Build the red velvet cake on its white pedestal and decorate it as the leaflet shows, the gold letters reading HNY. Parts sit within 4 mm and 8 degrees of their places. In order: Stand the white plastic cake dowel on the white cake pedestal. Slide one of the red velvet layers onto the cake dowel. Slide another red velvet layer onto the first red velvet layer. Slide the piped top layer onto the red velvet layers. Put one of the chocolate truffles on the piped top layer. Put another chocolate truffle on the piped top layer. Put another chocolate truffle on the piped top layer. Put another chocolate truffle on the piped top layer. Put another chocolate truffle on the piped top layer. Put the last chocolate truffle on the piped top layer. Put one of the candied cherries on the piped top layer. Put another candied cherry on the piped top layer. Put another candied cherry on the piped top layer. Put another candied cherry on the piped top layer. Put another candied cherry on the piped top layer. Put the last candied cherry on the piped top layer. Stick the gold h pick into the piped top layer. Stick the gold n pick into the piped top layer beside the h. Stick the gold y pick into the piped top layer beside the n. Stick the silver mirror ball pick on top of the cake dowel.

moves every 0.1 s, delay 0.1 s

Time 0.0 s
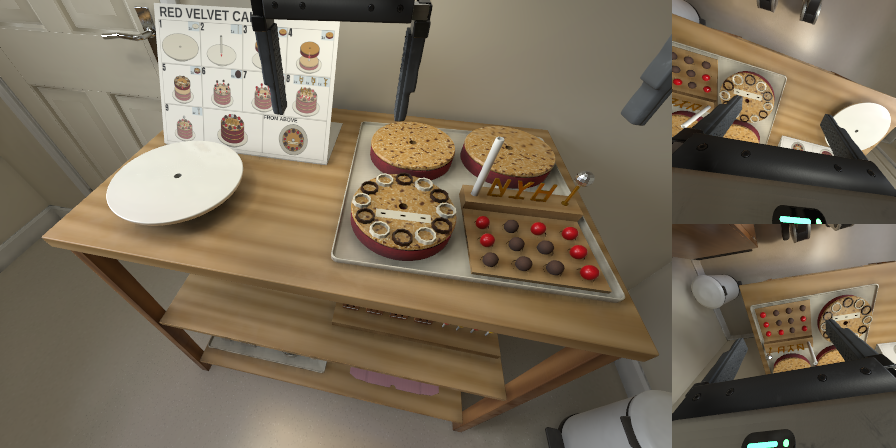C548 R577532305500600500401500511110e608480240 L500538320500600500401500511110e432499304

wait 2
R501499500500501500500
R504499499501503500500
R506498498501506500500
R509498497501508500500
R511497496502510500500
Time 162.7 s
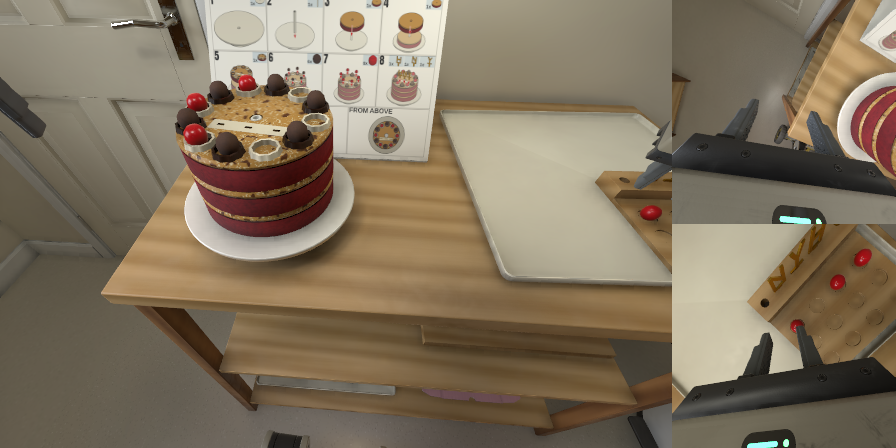C548 R620574331528589537579500439034e628524243 L405546324496597526599500515068e372525255

R507502500
R501500501
hold
hold
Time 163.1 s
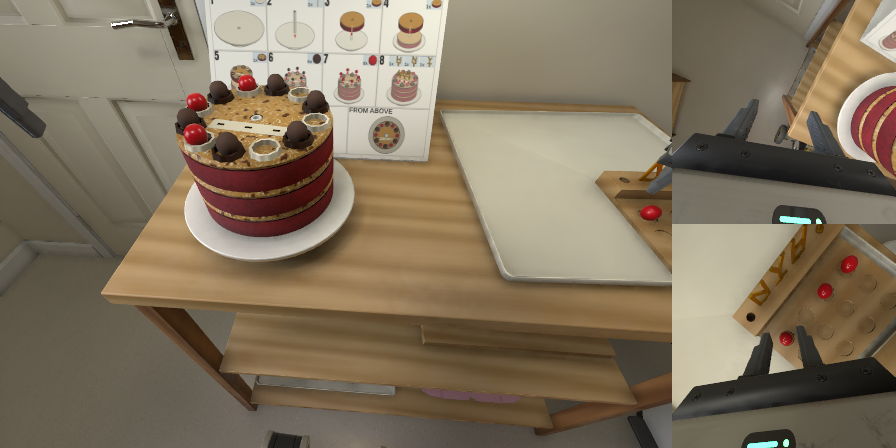C548 R625576331530589535576500435034e628525242 L405546324496597526599500515068e373524255

R499504500
R499510500
R499516500
R499519501
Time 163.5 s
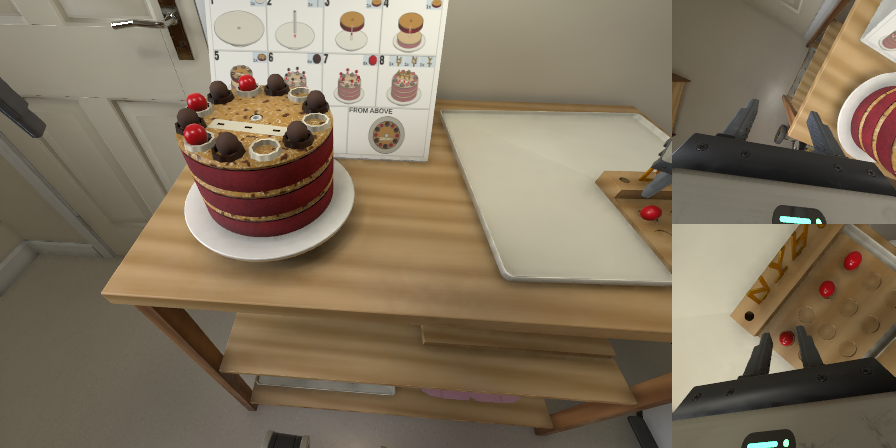C548 R625580331530589535576500435034e628526243 L405546324496597526599500515068e373524255

R499516501
R500510500500500500485
R500505499
hold
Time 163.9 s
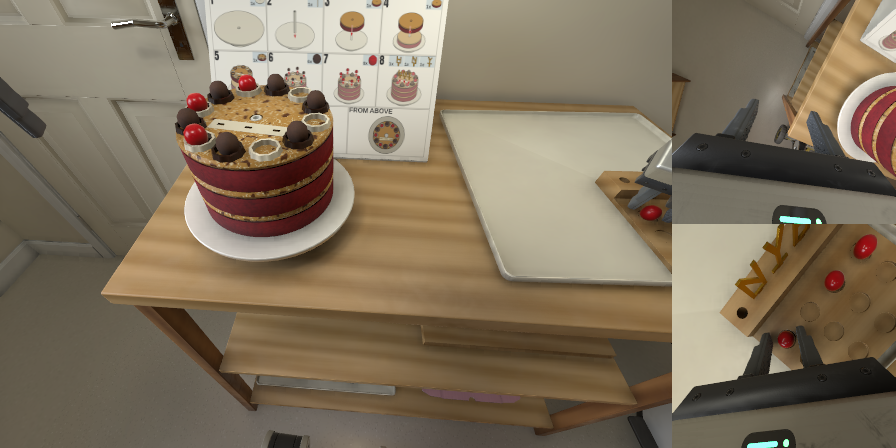C548 R624585332530589536576500435023e628527243 L405546324496597526599500515068e373524255

hold
R500500500
R500494500
R498486500500499500500
R488476500501496500500
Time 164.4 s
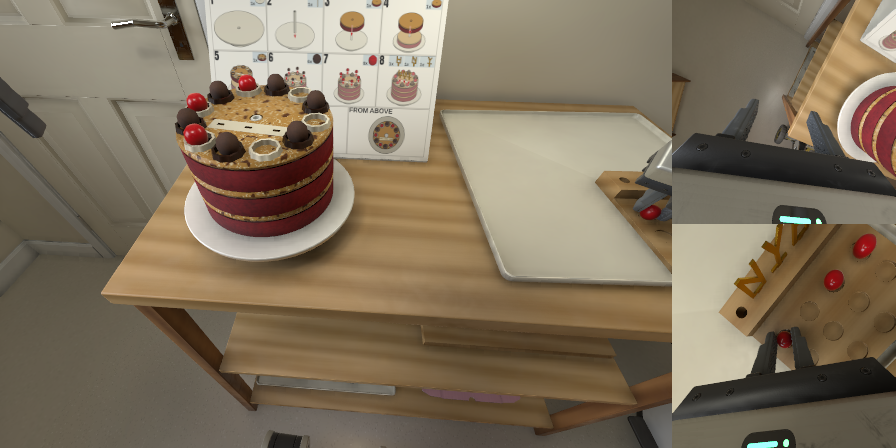C548 R624584332530589535576500435021e628527243 L405546324496597526599500515068e373524255

R476469499500492500500
R460467498500486500500e499489501
R446469497500480500500
R439471496500475500500
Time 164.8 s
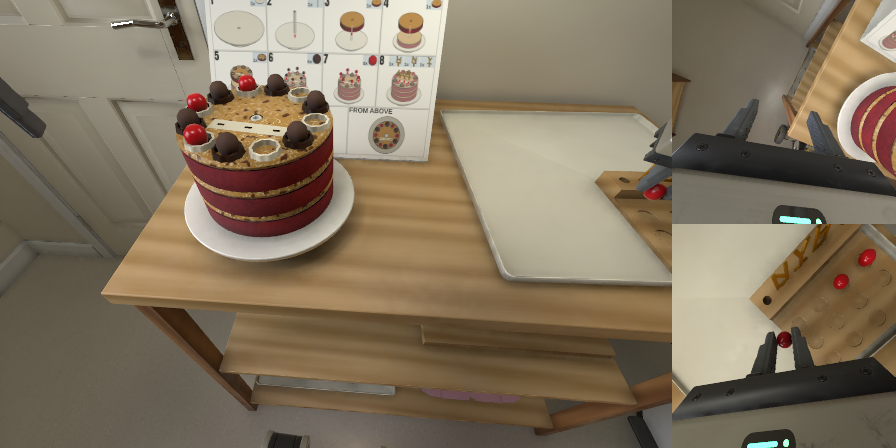C548 R611570331524588541586500449021e627523243 L405547324496597526599500515068e372525255

R436473495499473500500
R434475495500473500500
R434476495500473500500e492484518
R434477495500473501500
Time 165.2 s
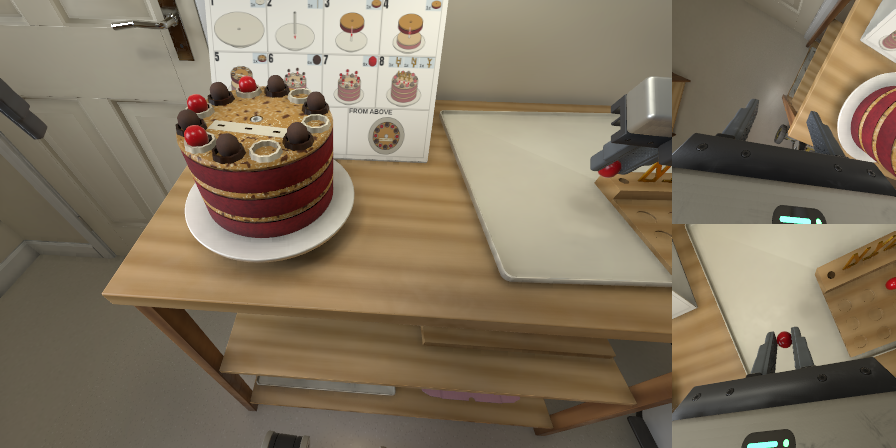C548 R583558328507588547599500487021e625518250 L405547324496597525599500515068e373525255

R433478495499474501500
R432480494499474500500
R432481493500473500500e479482530
R433481493500473501500e476483530
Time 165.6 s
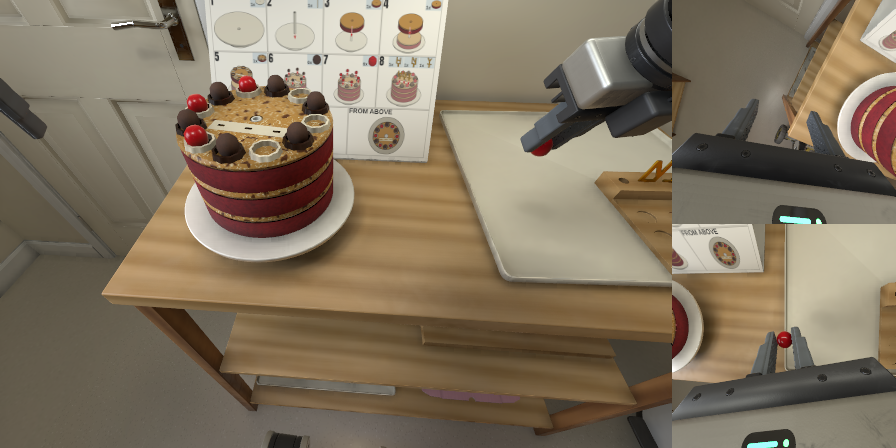C548 R553549326488589545596499527021e617510262 L405547324496597525599500515068e373525255

R433480493500474501500e472483531
R433481493500474501500
R433481493500473501500
R433482492500472501500
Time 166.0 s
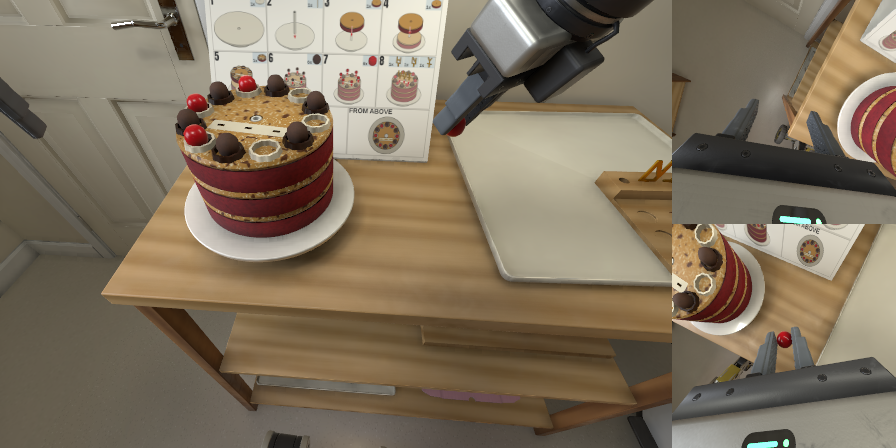C548 R523540322471589536578500563021e603504277 L405546324496597526599500515068e373525255

R433483492500472501500
R435487492500474500500
R439492492500476500500
R449500493500480501500e461500517
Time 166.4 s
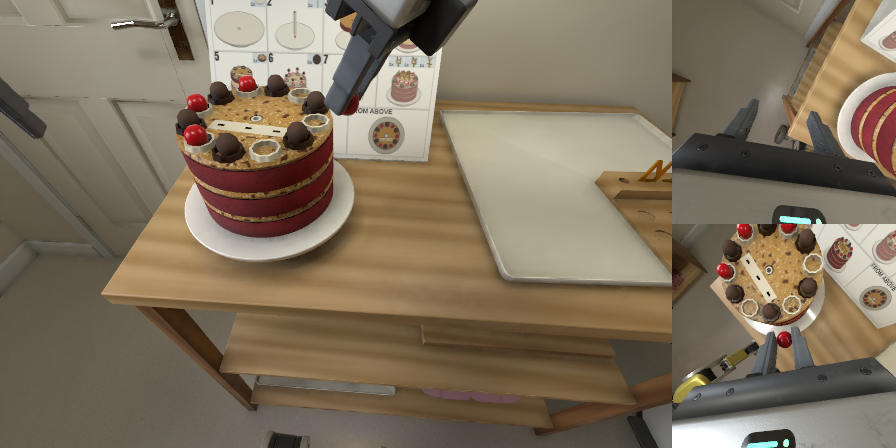C548 R494534319459589521546500589021e582502289 L405547324496597526599500515068e373525255

R462508495500485501500
R478511497501491501500
R490509499501496501500
R497505500
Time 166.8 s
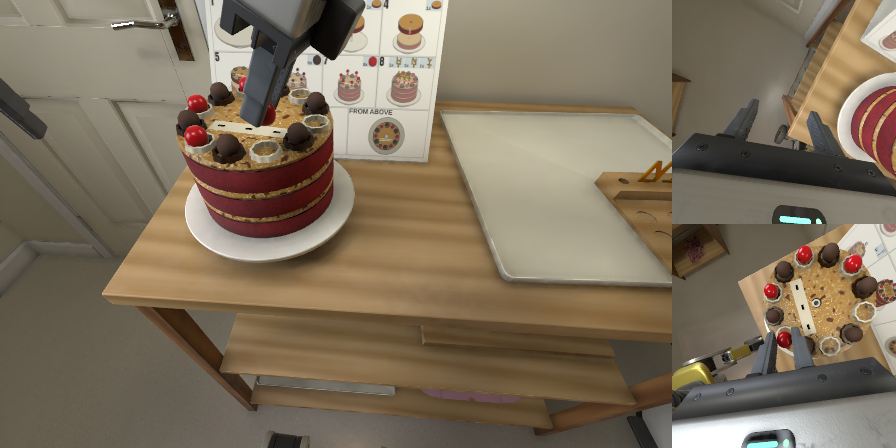C548 R480537316455588513527500596021e573503293 L405547324496597526599500515068e373525254

hold
hold
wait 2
R500503500
R500508500
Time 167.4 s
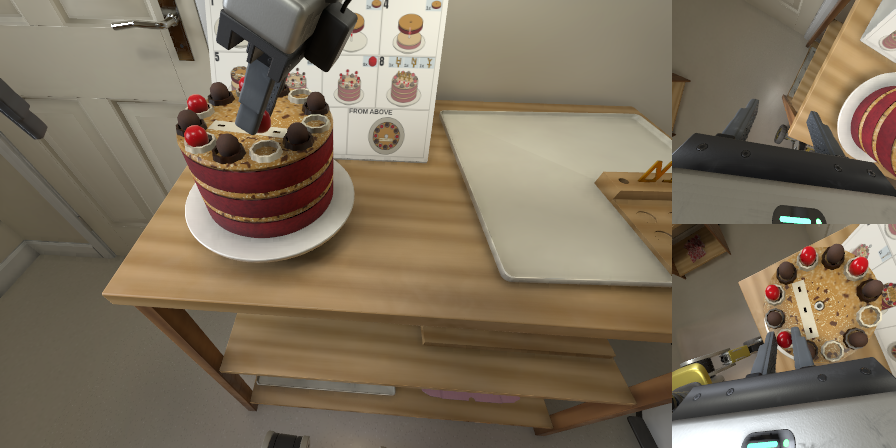C548 R479538317455588513527500596021e573504293 L405547324496597526599500515068e373525254

R500513500
R500514499
R500511499
R501507500500500500509
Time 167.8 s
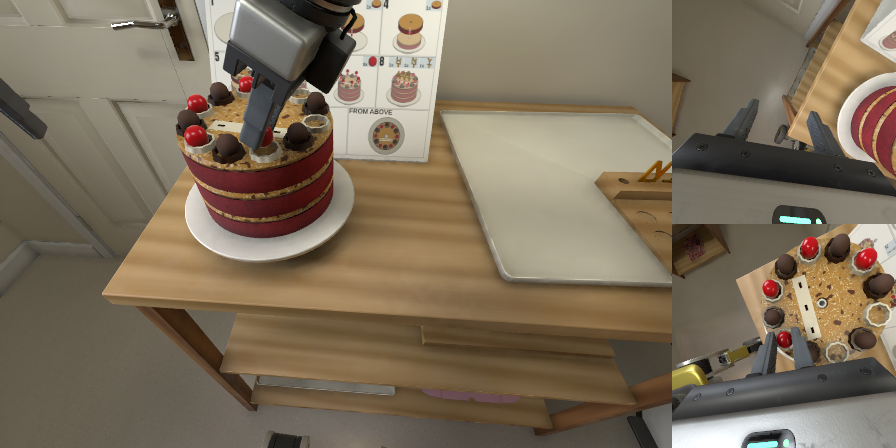C548 R479542316455588513527500596021e574506293 L405547324496597526599500515068e373525254

R501504500
R500501500
hold
R499499500
R500494500
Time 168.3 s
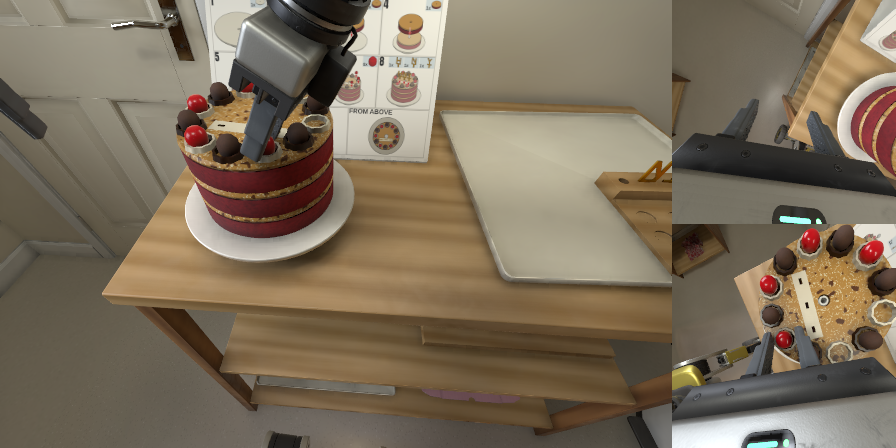C548 R480544316455588513527500596030e574507294 L405547324496597526599500515068e373525254

R501487500
R505479500
R511475501500501500500
R524479502500503500500
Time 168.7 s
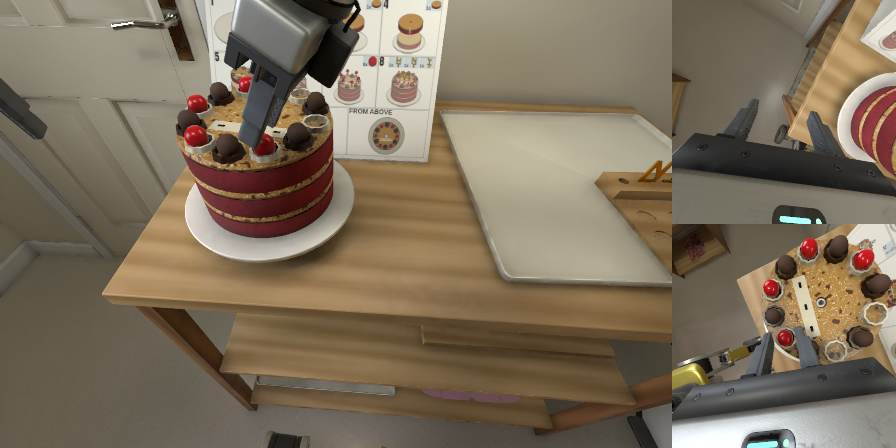C548 R481538317455588513527500596030e575503292 L405547324496597526599500515068e373525254

R536488503500505500500
R549498504500507500500
R558506505500508500500
R563510506499509500500
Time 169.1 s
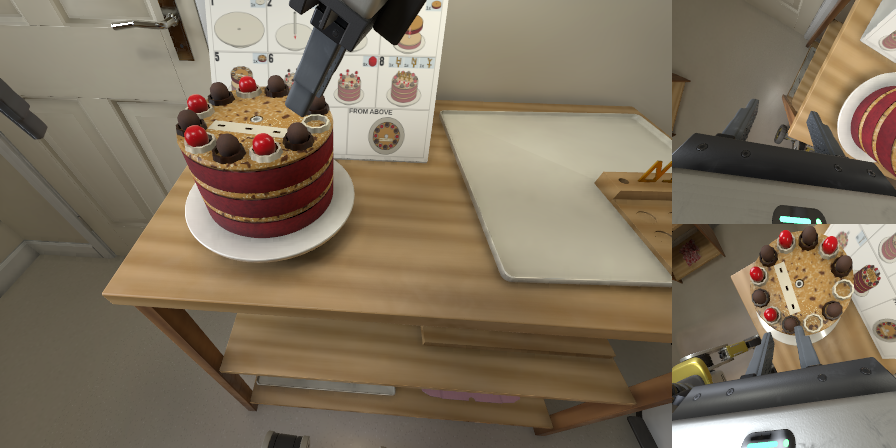C548 R495533318455588516534500594030e586504288 L405547324496597526599500515068e373525254

R565512506499509499500e547514470
R565513506500509499500e544515466
R565512505500509500500e539516464
R566511505499509500500e535516462
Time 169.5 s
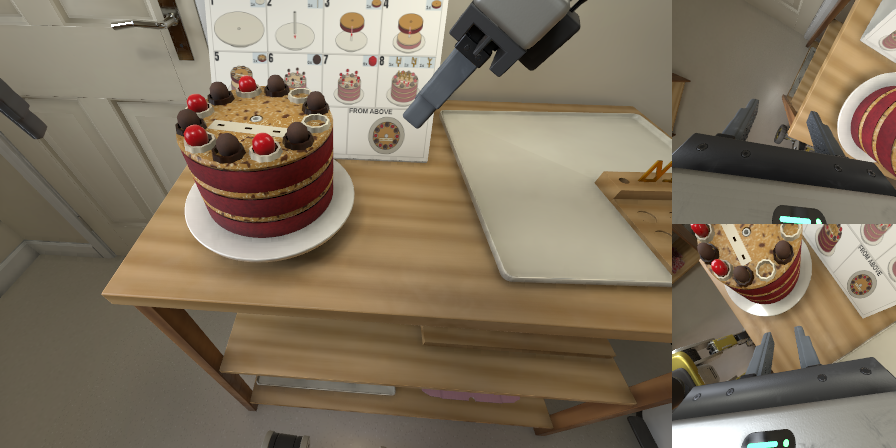C548 R527539321458588523548500588030e612512271 L405547324496597526599500515068e373525255

R566510506499509499504
R566510506500509499500
R566510506500509499500
R566510506500509500500
